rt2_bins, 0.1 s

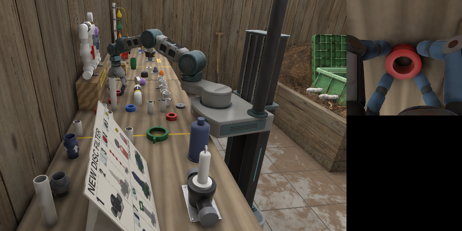R 467 -552 29, 0 0 -100, 59 -81 0, 60, tips 0 -40 157, 39 0 157, 0 39 157, -40 0 157. Base. Camera 629 946 558, -31 -85 -43, -94 33 4

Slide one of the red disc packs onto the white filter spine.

0 128 128 128 128 128 128 169 128 129 128 127 128 128 128 127 128 130 128 128 128 128 128
